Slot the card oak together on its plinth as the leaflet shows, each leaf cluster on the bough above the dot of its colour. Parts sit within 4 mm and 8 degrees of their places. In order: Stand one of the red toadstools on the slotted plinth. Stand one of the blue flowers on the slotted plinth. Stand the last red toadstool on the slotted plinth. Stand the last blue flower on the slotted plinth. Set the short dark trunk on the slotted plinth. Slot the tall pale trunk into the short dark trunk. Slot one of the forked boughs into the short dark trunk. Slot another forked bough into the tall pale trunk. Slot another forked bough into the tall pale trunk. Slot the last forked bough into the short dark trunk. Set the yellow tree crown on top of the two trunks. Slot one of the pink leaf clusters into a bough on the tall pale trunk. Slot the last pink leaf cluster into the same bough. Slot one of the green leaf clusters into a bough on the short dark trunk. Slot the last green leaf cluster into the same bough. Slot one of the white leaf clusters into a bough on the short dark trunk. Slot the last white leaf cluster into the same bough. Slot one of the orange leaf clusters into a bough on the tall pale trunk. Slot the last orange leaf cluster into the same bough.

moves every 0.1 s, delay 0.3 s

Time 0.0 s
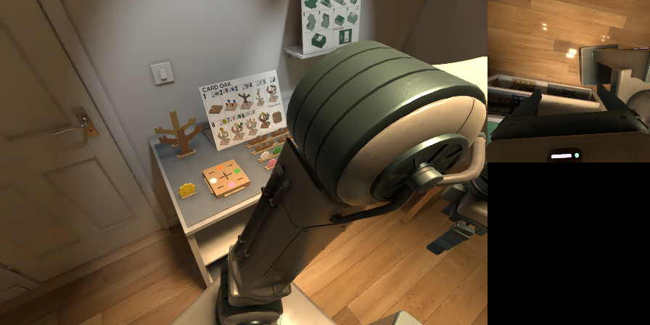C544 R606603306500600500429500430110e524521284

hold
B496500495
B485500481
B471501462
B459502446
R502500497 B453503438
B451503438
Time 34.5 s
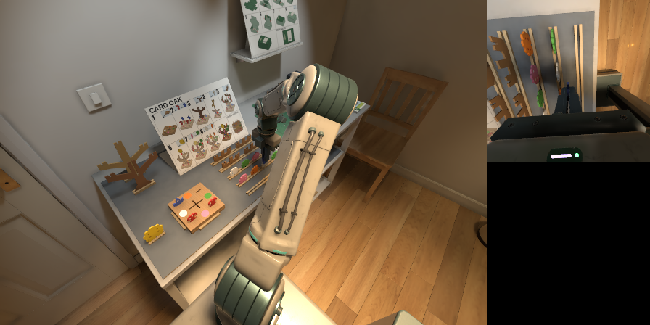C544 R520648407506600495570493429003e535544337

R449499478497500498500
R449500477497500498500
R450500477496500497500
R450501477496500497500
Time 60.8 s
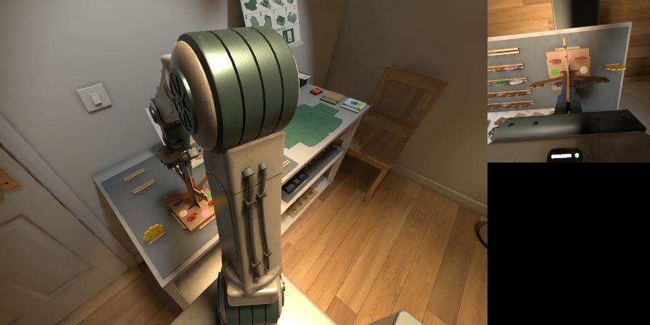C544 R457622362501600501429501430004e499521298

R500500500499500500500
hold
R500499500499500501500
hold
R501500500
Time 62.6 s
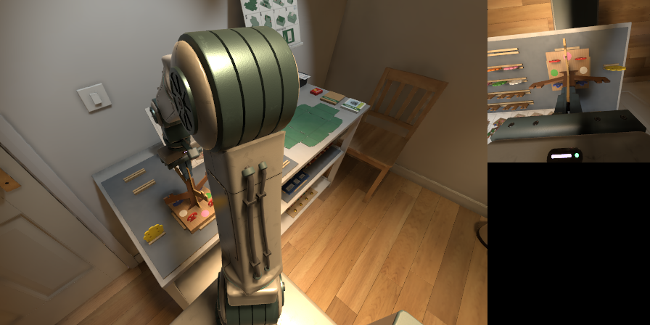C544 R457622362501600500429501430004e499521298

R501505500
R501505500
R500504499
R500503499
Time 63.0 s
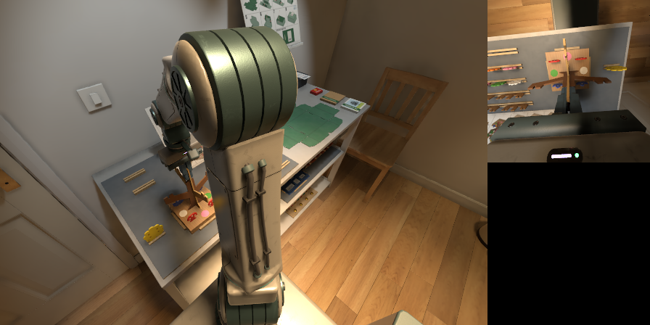C544 R456624362501600500429500430004e499521299

hold
hold
R500500500499500500522
hold
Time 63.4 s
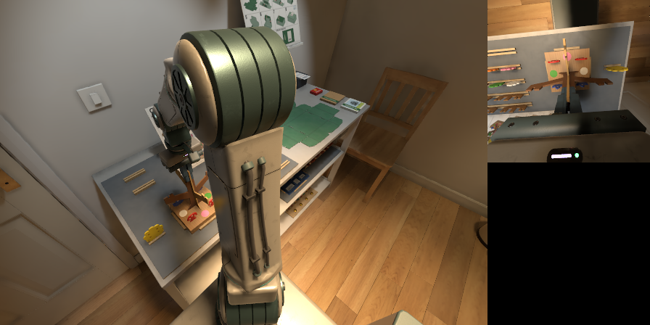C544 R457626362501600500429500430004e499521300

hold
hold
R500494500
R500484500
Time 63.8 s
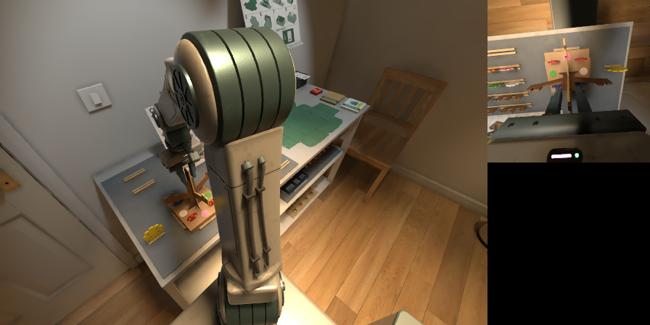C544 R457626362500600499429500430026e499521300

R501471500500499500500
R501459501500498500500
R503454505500494500504
R506456512500488500500
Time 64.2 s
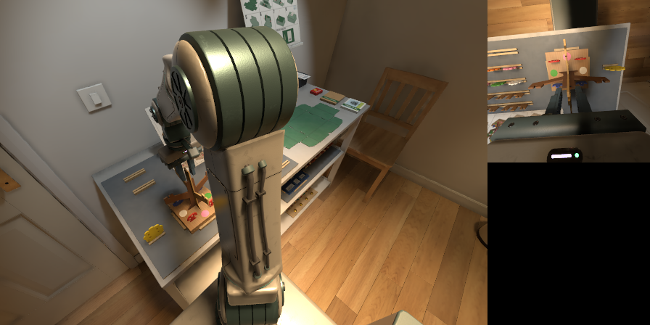C544 R457621362501600499429500430026e499521298

R510466521500484500500
R515480528500482500500
R517494532500481500500
R518504534500481500500
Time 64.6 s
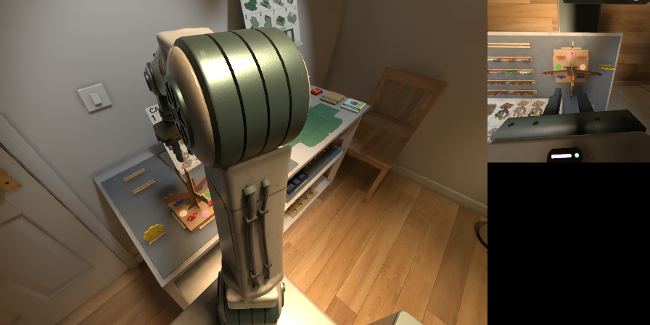C544 R458602365500600499439500421030e500520292

R517511534500481500500
R517515532500481500500
R516517531500481500500
R516519530501481500500
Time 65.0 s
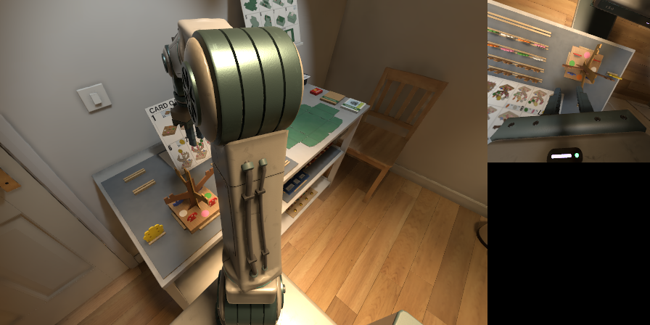C544 R466600379500600499463499407030e500521300

R516521529501481500500
R515523528501481500500e510511529
R514523528500481499500
R514524527500481500500
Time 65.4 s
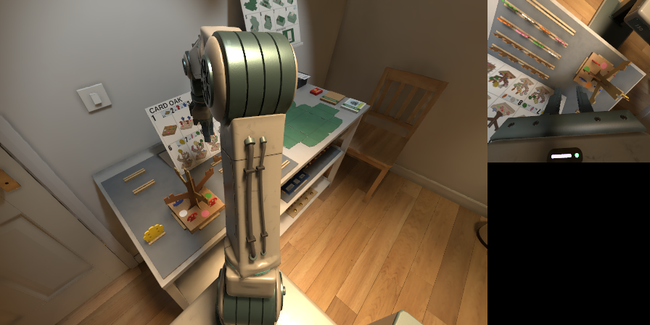C544 R472608392501600499491499400030e502525313

R513526526501481500500
R513527524501481500500
R512529523500481500500
R511530521500482500500
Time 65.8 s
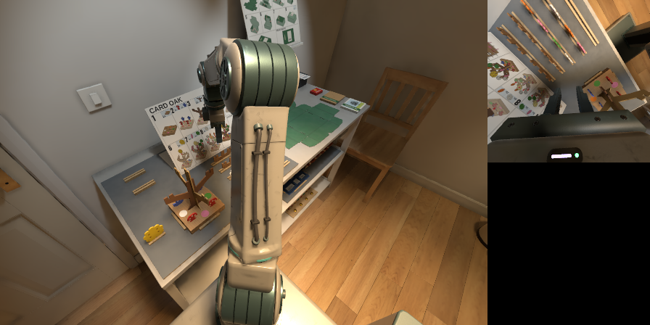C544 R479619404501600499520498402030e506530326

R509532518501482500500
R508534515501481500500
R506538512500482500500
R505542509500483500500
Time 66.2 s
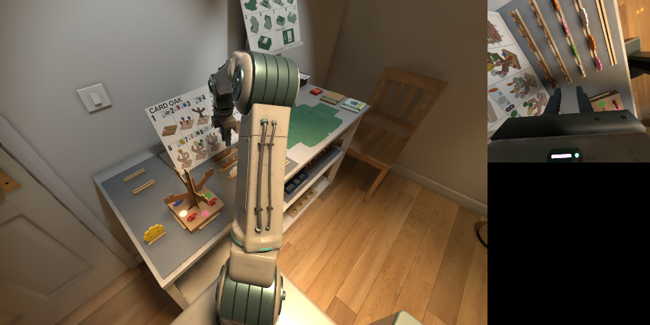C544 R484632414501600499547498412030e510538337

R503542505501488500500
R501538502501494500500
R500530501
R500522500
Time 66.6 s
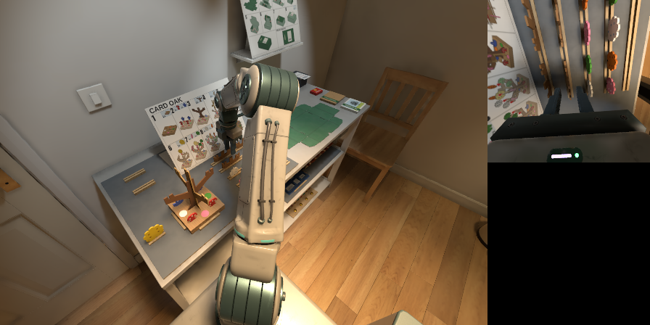C544 R486649419501600499568498427030e513546347

R500513499500500500500
R500505500
hold
hold
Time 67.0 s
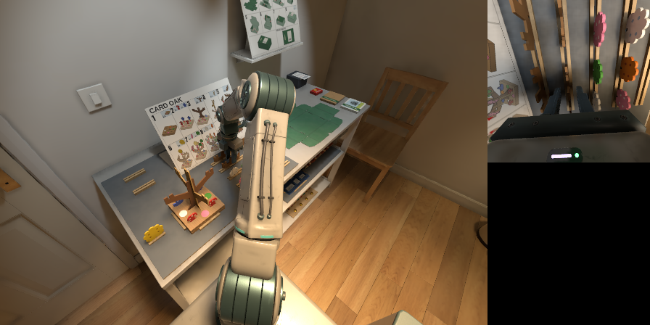C544 R486661419501600500571499429030e513552352

hold
R500500499500500500470
hold
R500500500
hold
R500495500
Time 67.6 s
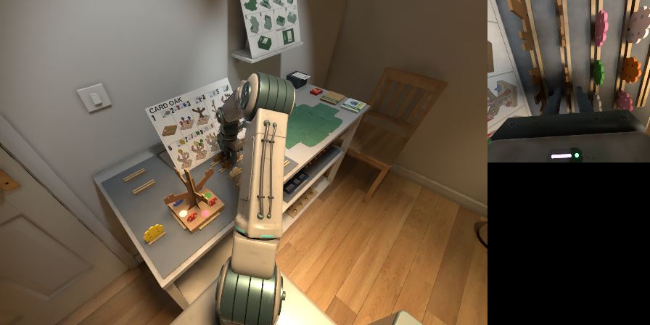C544 R486662419501600500571499429030e513552353

R500485500
R499471498500503500500
R498459496500507500500
R495455491500511500500
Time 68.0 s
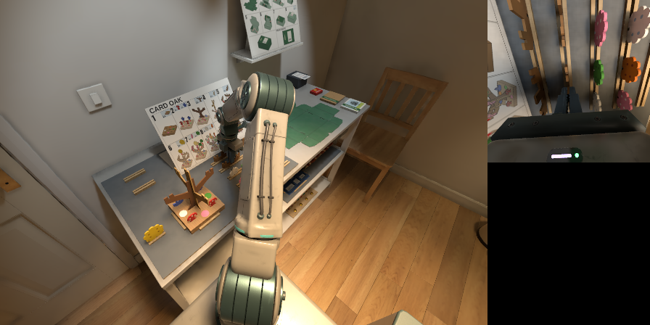C544 R486661419501600499571499429003e513552352

R491456486500516500500
R488460481500519500500
R486464477499519500500
R484468474499519500500
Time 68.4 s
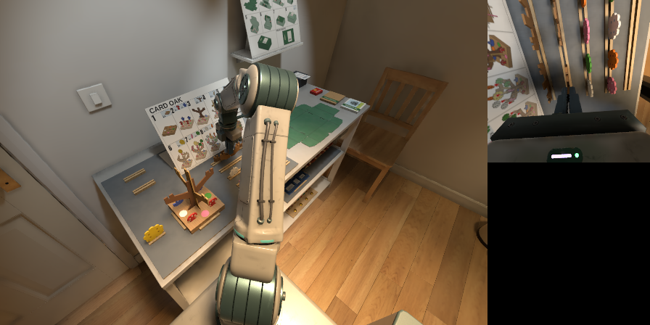C544 R485645417501600500564499423003e512544345

R482471471499519500500
R481473470500519500500
R481475468500519500500
R480477467500519500500
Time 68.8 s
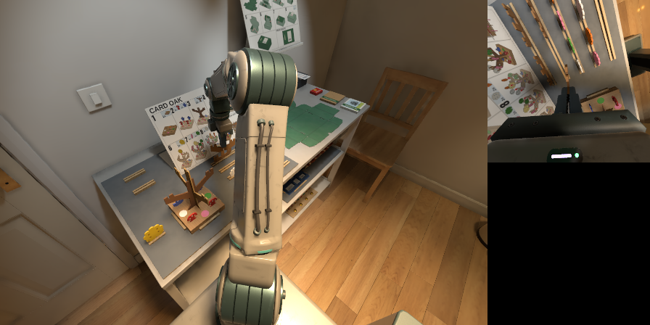C544 R479629408501600499539499408003e507535333

R480478467499519500500
R479479466499519500500
R479481466499519500500
R478482465500519500500
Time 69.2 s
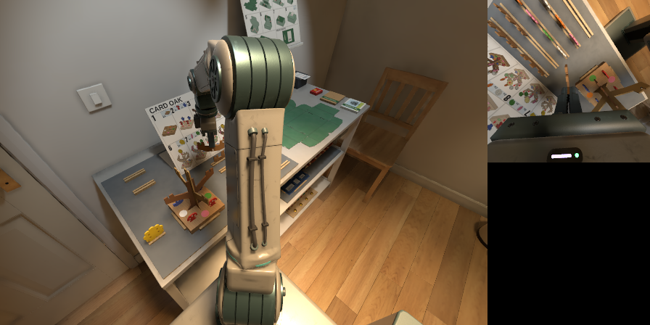C544 R471618394501600500511500401003e503527319

R478484464500519500500
R478486464499519500500
R478488464499519500500
R477493463500519500500
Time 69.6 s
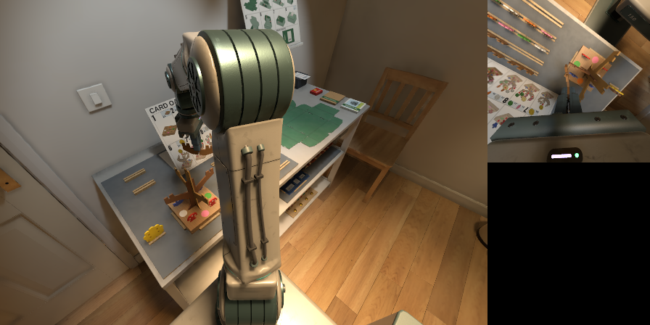C544 R462610379501600500482500402003e500522305

R477498462500519500500
R478508464499519501500
R480520468499519501500
R485528475500515500500
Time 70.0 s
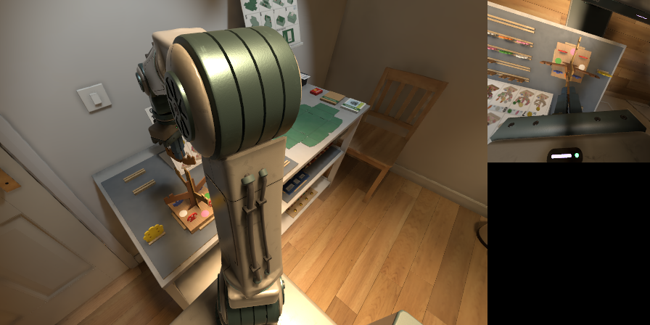C544 R452605363501600500455500411003e499520293

R491531485500510500500
R495529493500506500500
R498523498
R500514499
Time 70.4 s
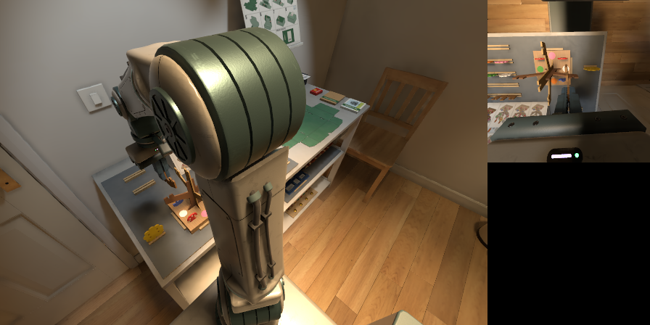C544 R444612349501600499433500426003e498520289

hold
hold
R500500501
hold
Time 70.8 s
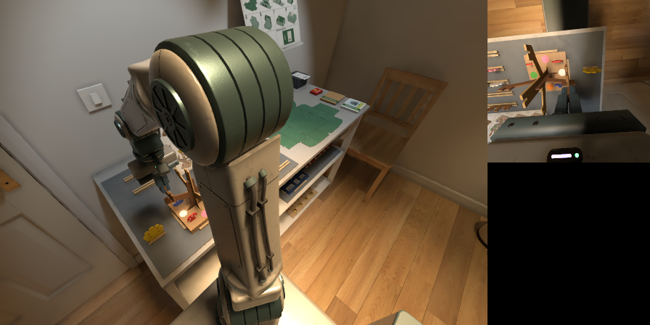C544 R443622347501600499429500430003e497520293

R500501500
R500502500
R500504500
R500505500
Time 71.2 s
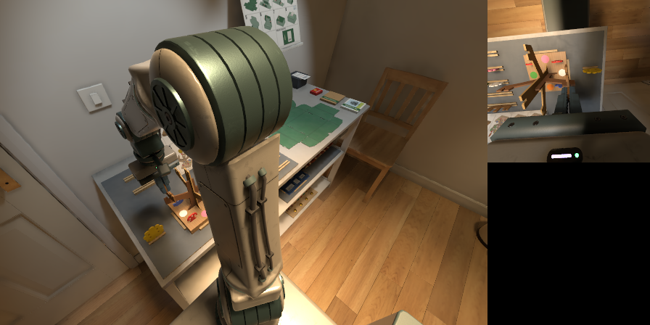C544 R443622347501600499429500430003e496520293

R500505500
R500504500
R500505500
R500505500
